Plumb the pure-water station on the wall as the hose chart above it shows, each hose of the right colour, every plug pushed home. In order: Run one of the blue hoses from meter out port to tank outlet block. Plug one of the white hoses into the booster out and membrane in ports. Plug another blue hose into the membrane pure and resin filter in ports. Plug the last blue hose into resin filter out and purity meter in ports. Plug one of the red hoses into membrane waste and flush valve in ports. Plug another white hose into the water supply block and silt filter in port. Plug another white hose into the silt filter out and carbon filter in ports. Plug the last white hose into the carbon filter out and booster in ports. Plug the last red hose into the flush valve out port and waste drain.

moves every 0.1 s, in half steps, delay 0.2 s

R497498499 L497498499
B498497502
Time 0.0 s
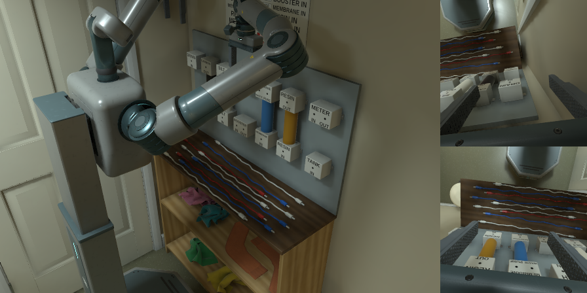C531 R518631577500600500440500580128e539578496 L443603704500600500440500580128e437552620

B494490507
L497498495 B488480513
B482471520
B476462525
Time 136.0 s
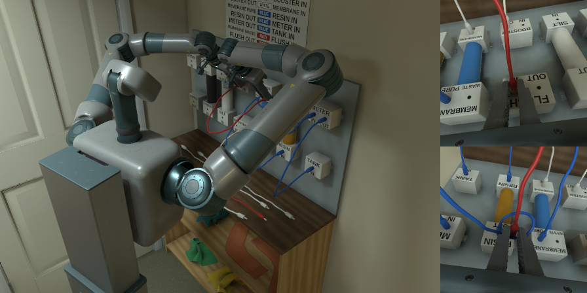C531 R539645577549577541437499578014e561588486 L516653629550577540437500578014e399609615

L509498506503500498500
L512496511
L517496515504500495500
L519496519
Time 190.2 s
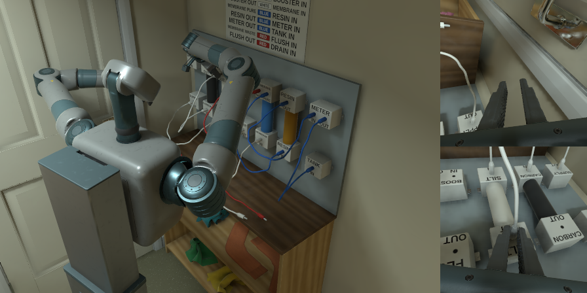C531 R492653658532571563442462572014e514610542 L405693678498572570414462536024e326639605

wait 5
R516496506502502496500
R525496510504504495500
R532496513
R538496514506504494500 L502498499
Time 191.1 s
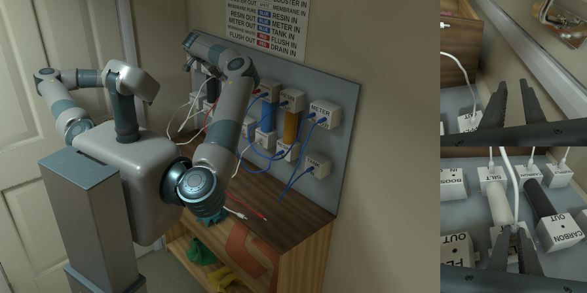C531 R492653658532571563442463572014e514610542 L405693678498572570414462536024e326638605

R538496514
R532496513505504497500
R514498503502502499500
R499500498500500500500
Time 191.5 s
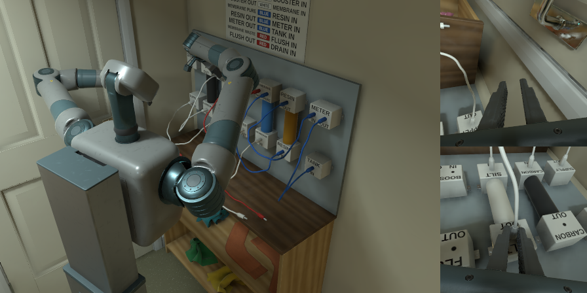C531 R493653659533570563442463572014e514611542 L404693678498572570414463536024e326638605

R493500497
R492500495500500500500
hold
hold
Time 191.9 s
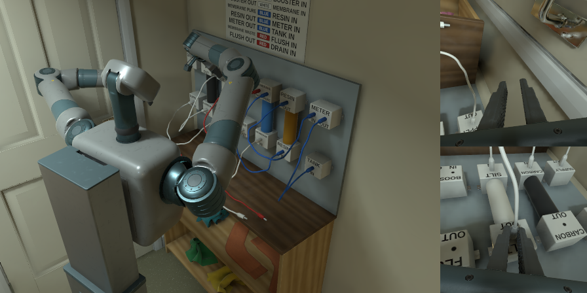C531 R493653659533571563442463572014e514610542 L405694678497572570415462536024e327638605

hold
hold
R495500496
hold
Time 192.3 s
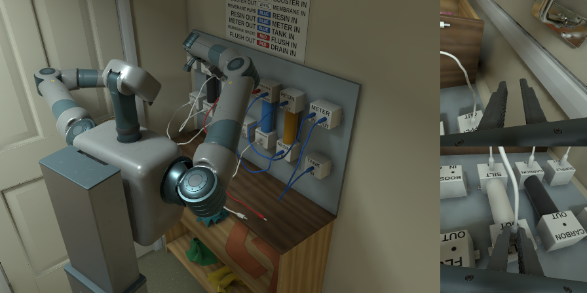C531 R493653659533570563442463572014e514610542 L405694678497572570414462536024e326639605

R498500497
R504498499500500500500
R507498500502500499510
hold
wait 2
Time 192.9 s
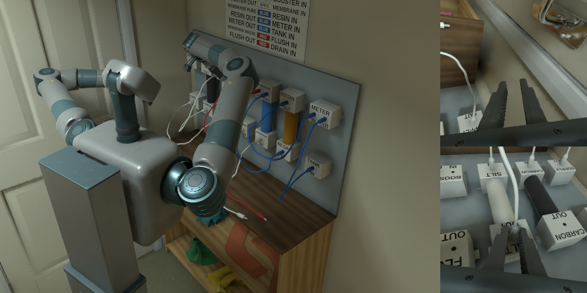C531 R494653659534570563442463572024e514610543 L405694678497572570414463536024e326639605

hold
hold
hold
hold
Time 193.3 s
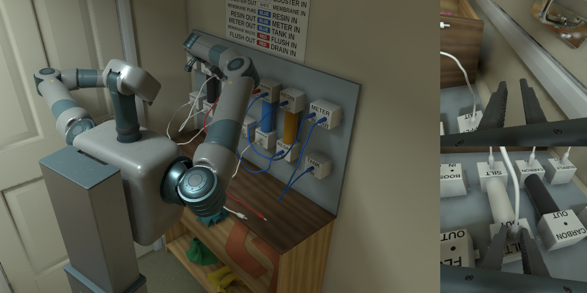C531 R494653659534570563442463572024e514610542 L405694678497572570414462536024e326639605

R499488491
R497478481 L499498496
R492466458498504501500 L497500492502496499500
R484464434497510502500 L493504485501492497500
R471470404494520502500 L486510478502486496500
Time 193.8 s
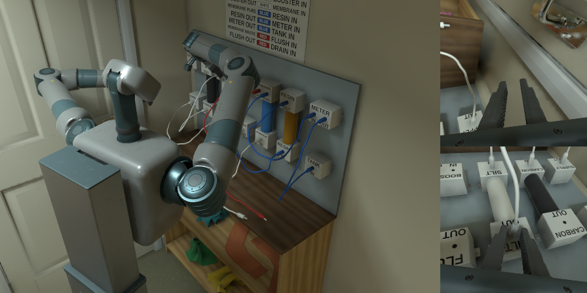C531 R494651657534570563442463573024e515608541 L405694678497572570414463535024e326639605

R463482381494528502497 L480516470503482493497
R454494363491532501500e480444473 L474522464502478492500
R450500354489536502500 L474524460502476492500
R448502350488538500500 L473526458501474490500
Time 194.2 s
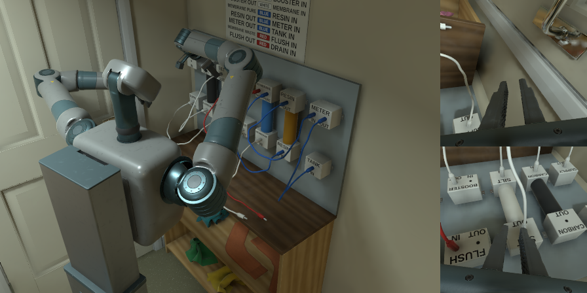C531 R488647641540572557452464580021e515600536 L402696674494571570410465527021e325640604

R447504348488538500500 L473526458502474492500
R448506350488538500500 L474526460502474492500
R452512352488538503500 L477526460502476492500
R468532363488538503500 L482530462502476492500
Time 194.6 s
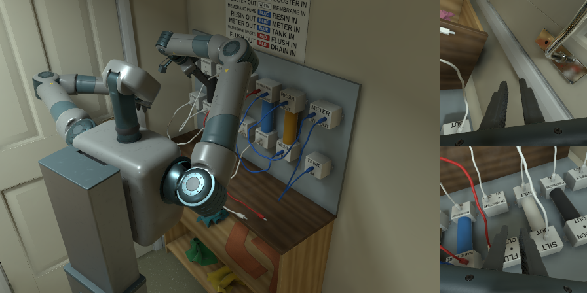C531 R480648618550575544469468590021e510592532 L398701668487571569406470514021e324642604

R489554373488536503500e486492497 L487532465502476492500
R514582386489536502500e491490494 L494536468502476492500
R533602393489536502500e502498496 L499540472501476490500
R542614399489538502500e512512507 L500542471501476490500
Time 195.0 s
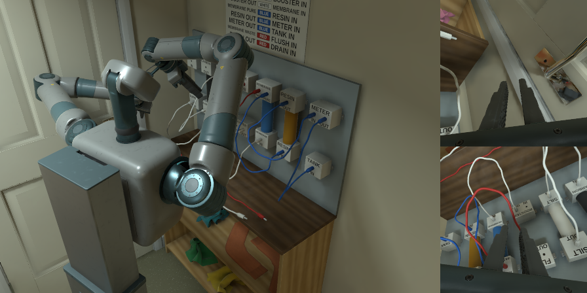C531 R476655598556578529487473595021e508588530 L395706663482571568403474501021e325644605

R543616401488538503500 L500544471501476490500
R540618400488536503500 L500544471502476492500
R539618398488536503500 L501544473502476492500
R536618398489536502500 L503546472502476492500
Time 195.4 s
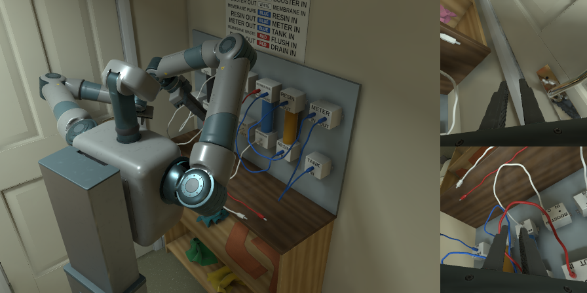C531 R483674582559579513507478597021e511591531 L395714659477572566403480488021e329645608

R534618399489536502500 L504544469502474492500
R532618398489538502500e522558531 L503546467501474490500
R527618399489538502500e525566531 L504546466501474490500
R523618397489538502500e535584535 L504548466501474490500
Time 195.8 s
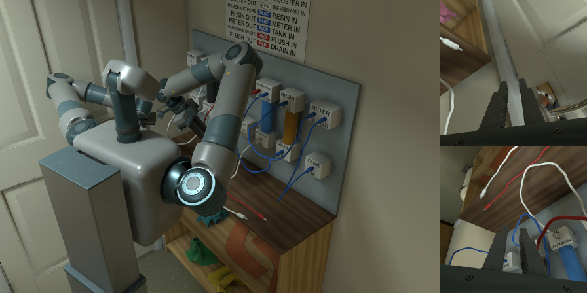C531 R488693567560580497527484595021e515599535 L396721654471572563405484474021e335646612

R521620396489538502500e536590534 L506548465502476492500
R519620397489538502500 L506550465502474492500
R517620398489538502500 L506550465502474492500
R512618397489538502500 L507550462501474490500
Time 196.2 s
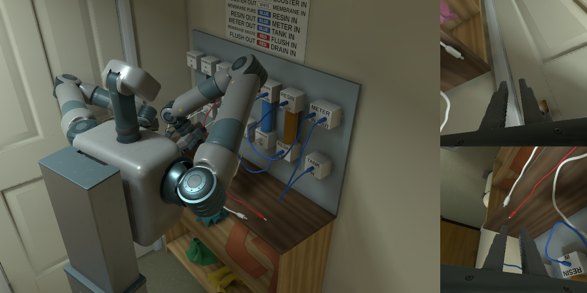C531 R492713551557580480546489588021e520611541 L396729650466573559409490461021e340649615

R508618399489538502500 L508550464501474490500
R510616405489538502500 L511550466501474490500
R514608419491536504500 L520548475501476490500
R528590448492530503500e545576499 L539544494502478492500
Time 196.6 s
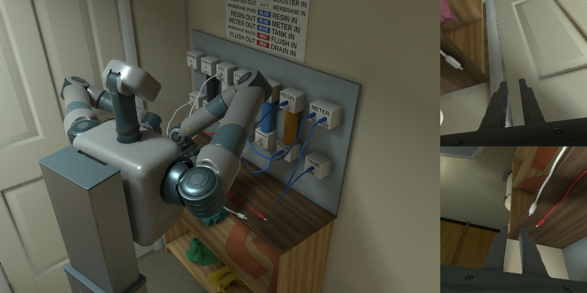C531 R494732535550579464564494577021e525627544 L397738644462575554415495448021e346653618

R546570482494524502500e548556490 L557536518501484494500
R566548517496518501500e550534482 L579530544499488496500e593510525
R578532543497514502500 L594524563499492496500e598508527
R584520555498510501500 L599520572501494497500e602506524
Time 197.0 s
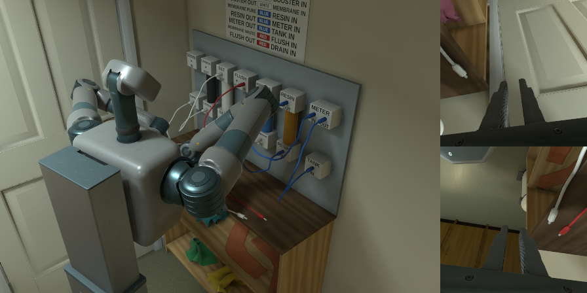C531 R500745531543577453575498566021e532637544 L405745646459576551421498439021e357657622

R583516558498508501500 L596516571501494497500
R568512549500506500500e540526481 L579512559
R551508534500504500500e535528484 L559508543
R529504519e521522491 L536504522
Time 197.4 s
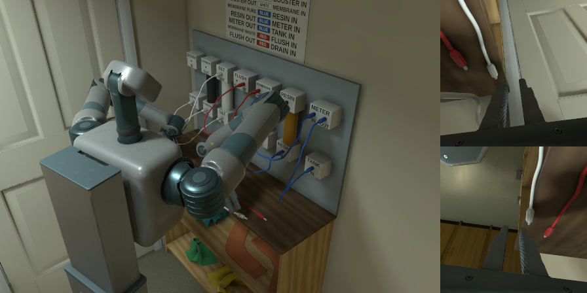C531 R513748540540577450578500562021e540640540 L420748658458576549423498436021e373658625

Re509512496 L518500510502500499500
hold
hold
hold
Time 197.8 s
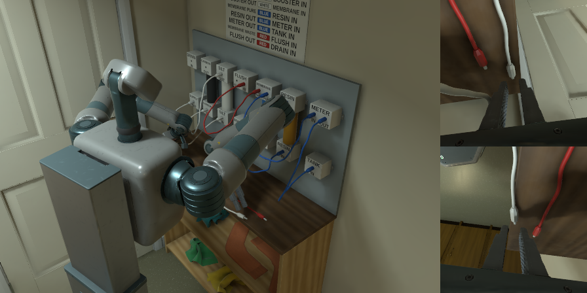C531 R516749542539577449579500561021e543642539 L424749661458576549423499436021e377658626

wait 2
R498506497500492500500 L501504497501500497500
R496514498500484500500 L501512497
R493524497500476500500 L498522497
R494530499500474500500e483532514 L498528497
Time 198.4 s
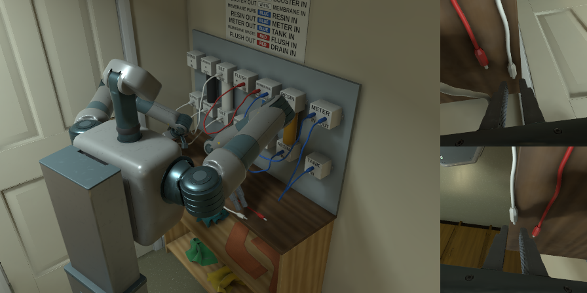C531 R516749542540577450578500563021e542643539 L425749661459576549423500436021e377659626

R496534498500480500500e497546507 L499530498
R499534498500488500500e504552502 L501530497e507522500
R501530497e503542501 L502528496
R501526497e501532502 L502524496
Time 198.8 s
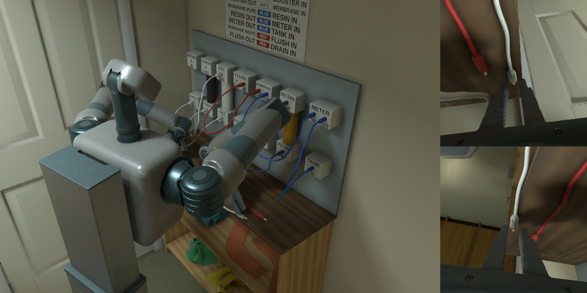C531 R515754543546577456569500572021e541648541 L424754661459577549423500436021e378661626

Re500520500
L499504498
hold
hold
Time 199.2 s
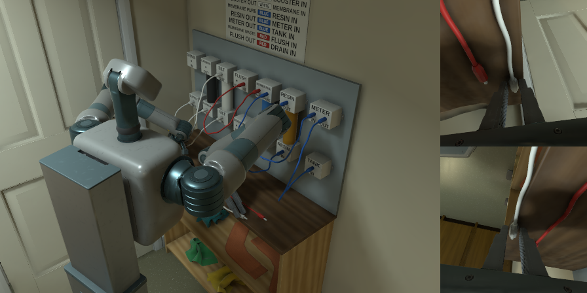C531 R515758543547577456568500573021e541652541 L425758661459577549423500436021e379664626

hold
R501500497500500500479 L501498497500500500479
hold
hold
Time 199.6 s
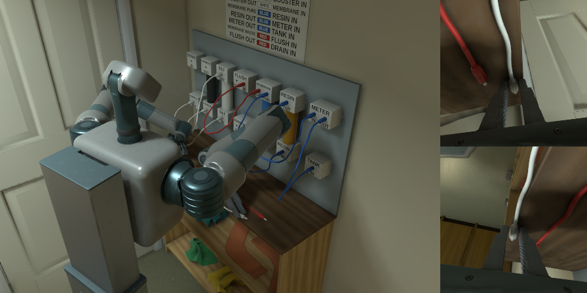C531 R515758542547577456568500573019e541652541 L424758661459577549423500436021e378664626

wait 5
L501500497
hold
hold
R498488497 L497488495
R496474493 L495474492
R489450490500496500500 L486450485500504500500
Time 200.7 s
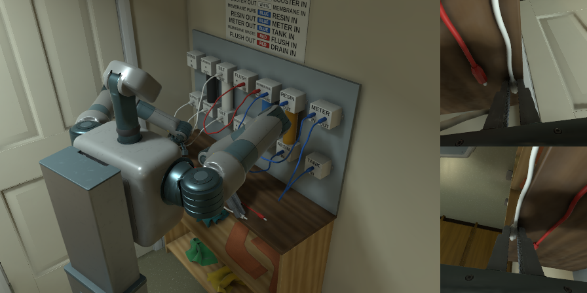C531 R515758542547577456568500573014e541652541 L424758661459577549423500436014e379664626

R481430486500492500500 L479428478500510500500
R477420486500482500500 L471416471500520500500
R477416491500472500500 L465412465500530500500
R479418501498464501500 L465410465500540500500
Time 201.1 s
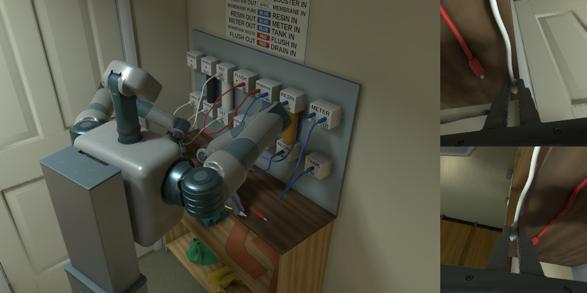C531 R513751541548577458566500575014e541645540 L422751659461577551421500438015e372658625

R479422511498460501500 L473406470500546500500e407448475
R480426527498458501500 L485394481500546500500e412444471
R477430541501460502500 L497382495501544502500
R476436554501462502500 L505368508501542502500
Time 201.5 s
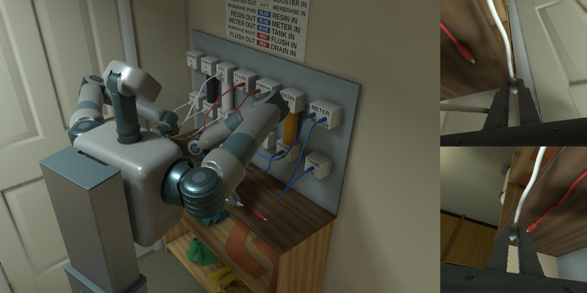C531 R510738542555577467550501586014e537635541 L417736654473577558410501457015e356650621

R472438563501464502500 L514358517500540500500
R469438570500464500500 L519350521500538500500
R467438574501466502500 L520346523502538499500e444450465
R465438575501466502500 L522346519502538499500e449452466
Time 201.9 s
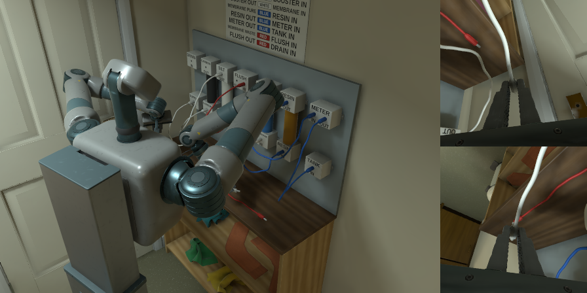C531 R506727551560578480531501595014e531627542 L418716656487577562402500479015e344641616

R463438574501466502500 L523346516503540501500e455456467
R461440576501464502500 L523346514501540502500e463464472
R458440575501464502500 L522344512501540502500e468462473
R456438576501464502500 L520344509500540500500e474462474
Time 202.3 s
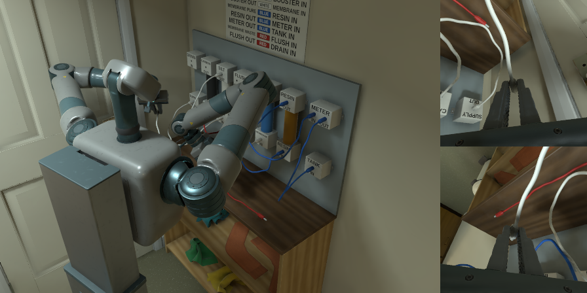C531 R500718564562578491513501599014e525621542 L421692659501577564400501501015e336634610

R454438575501464502500 L520344506502538499500
R453438574500464500500 L521344503502538499500
R454440575501464502500 L524348501502540499500
R464450583501464502500 L533368503502540499500
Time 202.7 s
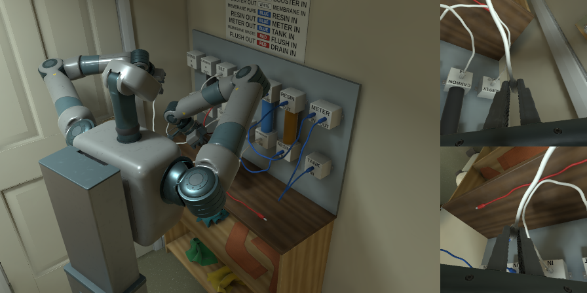C531 R493708576561579504493501600014e520615543 L425667661515577562403500522015e332628606

R477462593501464502500e481488500 L546394508502542499500
R504482609501462502500e497502502 L567434519502542499500e530474509
R526498624501460502500 L587468527500544500500
R542512635501458502500 L603496531502544499500
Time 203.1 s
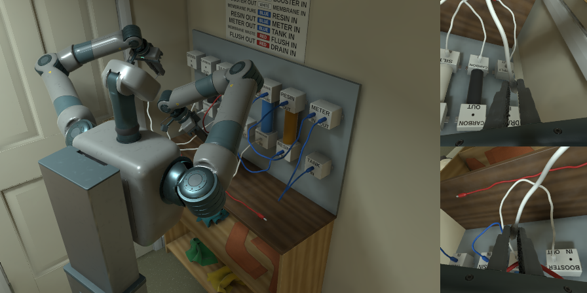C531 R487701590559580515473502596014e516613543 L430647662528577557410501544015e334623606

R553520640504458502500 L609512532502544499500
R554524639504460502500 L609520532502544499500
R556526633504462502500 L604522532502542499500
R555524614503470501500 L593522533502534499500
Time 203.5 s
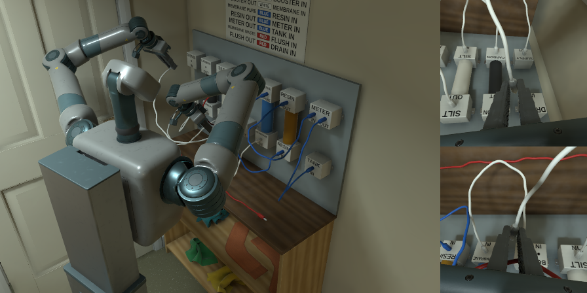C531 R493703612553580527453501588014e520618544 L446647668541577548423500564015e343621611

R553522592503478501500 L581522533502524499500e562502526
R545516562503486501500 L561514527
R533508536 L541508519
R520502516 L520502509
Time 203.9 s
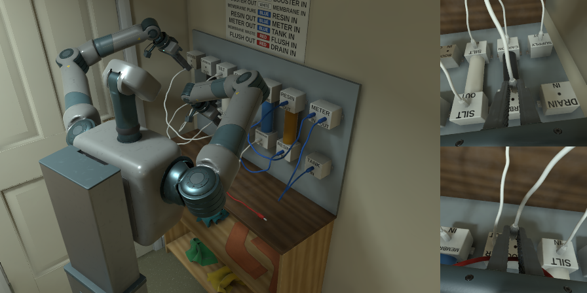C531 R501707630547581536439500580014e523625545 L461651674549577540436500577015e353622615

L508500502
hold
hold
hold
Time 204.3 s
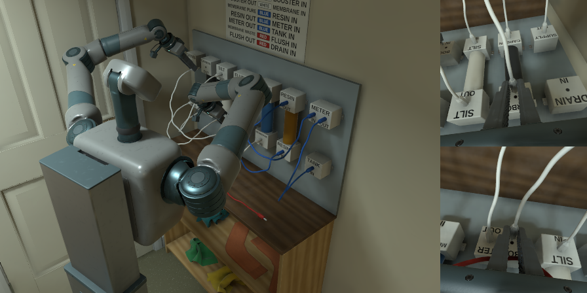C531 R505708634546580537438500578014e524626545 L464651676550577540437500578015e355621616

hold
hold
hold
R503498501
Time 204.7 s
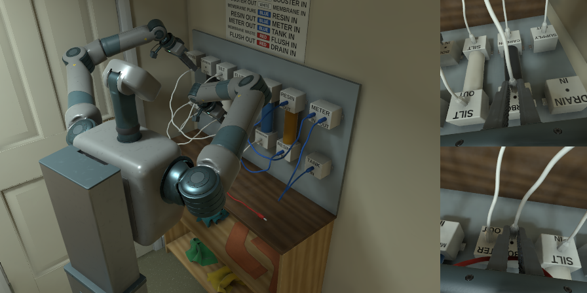C531 R505708634546580537438500578014e524626545 L464652676550577540437500578015e355621616

R508500505498498501500
R513500508
R517498511
R518498512
R518498512
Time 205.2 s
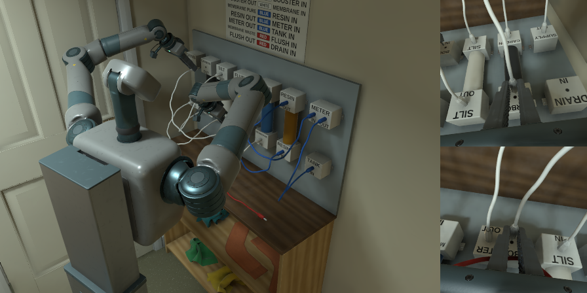C531 R506708635546581537437500578014e524627545 L464652676550577540437500578015e355621616

R517498511
R519498511
hold
hold
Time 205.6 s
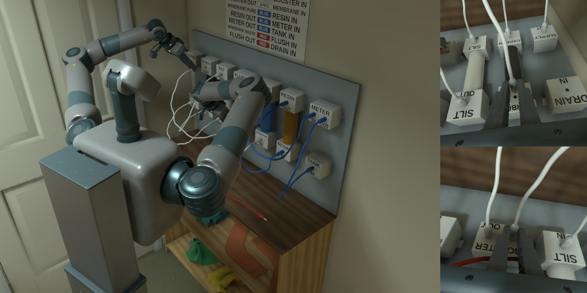C531 R508708637546581537437500578014e524628545 L464651676550577540437500578015e355621616

hold
hold
hold
R516498506503500498500
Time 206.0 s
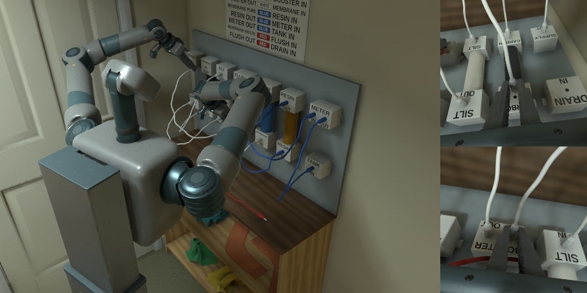C531 R509708637545582536437500578014e525628545 L464651676550577540437500578015e355621616

R521496510
R528496513504500495500
R533494517
R530494514504500495500
R528494513503500498500
R511498502502500499500
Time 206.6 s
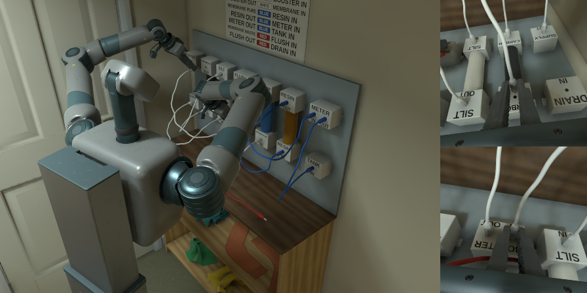C531 R510708638545581536437500578014e525629545 L464651676550577540437500578015e356621616

R498500497501500502500
R494500494
R493502493
hold
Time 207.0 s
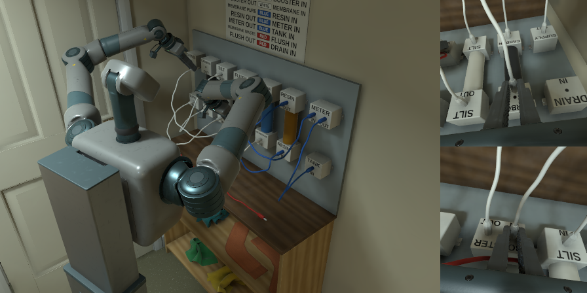C531 R510708639545582536437500578014e525629545 L464652676550577540437500578015e356621616

R496502493498498501500
hold
hold
hold
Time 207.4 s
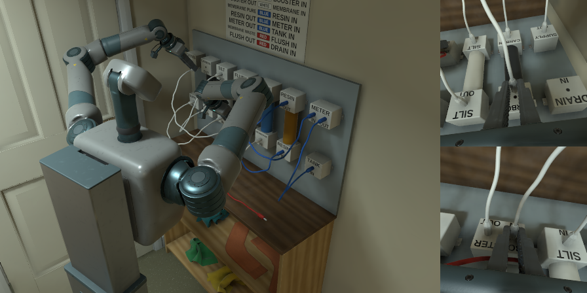C531 R510708639545581537437500577014e525628545 L465652676550577540437500578015e355621616

hold
R501498497500500500500
R504498499500500500510
R507496500
hold
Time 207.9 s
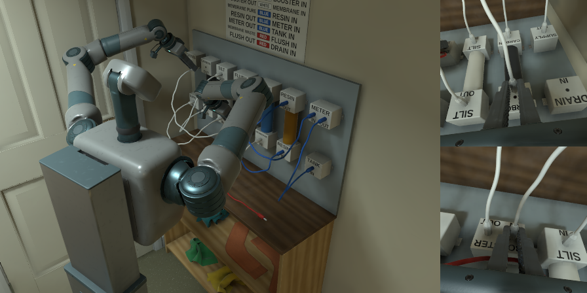C531 R510708639545581537437500577019e525628545 L464652676550577540437500578015e355621616

hold
hold
hold
hold
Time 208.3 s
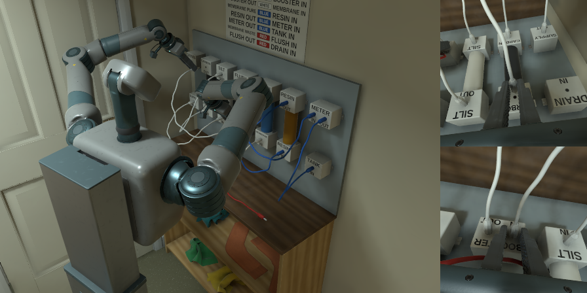C531 R511708639545582537437500577024e525629545 L464652676550577540437500578015e355621616

R497488495
R495478492
R485462481500502500500
R475448469500504500500 L502498496
R457442449500508500500 L503500498
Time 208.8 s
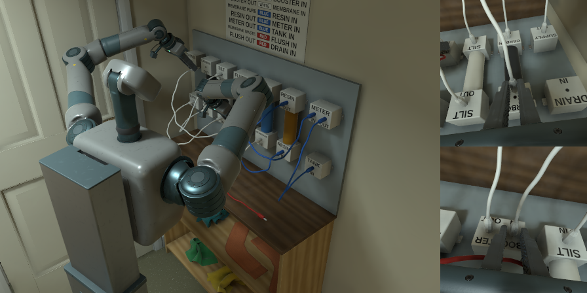C531 R510705638545581537437500577024e525627545 L464652676550577540437500578015e355621616

R443440430500514500500 L506502498
R433450412500520500500 L507502500502500499500
R428458401500526500500 L507502500
R430472393500534500500 L506502501
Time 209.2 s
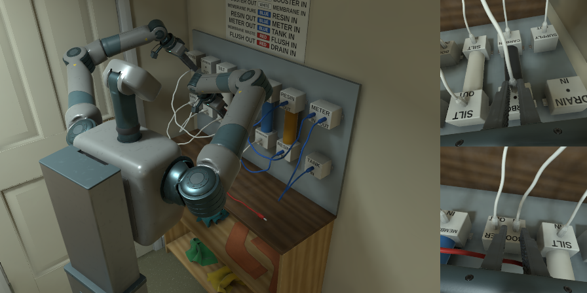C531 R502697629547581534442500581024e523619543 L465652676550577540437500578015e356622616

R432482384500540500500e453466502 L507500500
R434492381498544501500 L506500501
R435496378498544501500 L507498500
R438498386497542499500 L508498502
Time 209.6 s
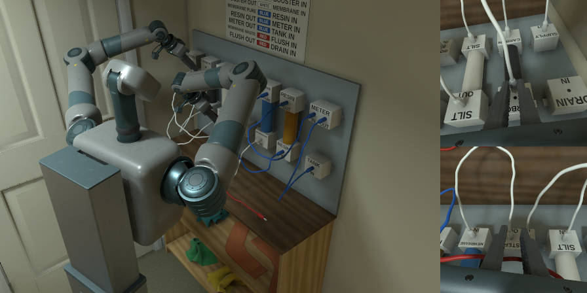C531 R491693612553581525458499591024e517612542 L466653677550576540437500578015e357622616

R445498400499536498500 L511498502
R459498426499526498500 L512498504
R474500453498518501500 L510498505
R488500474498510501500
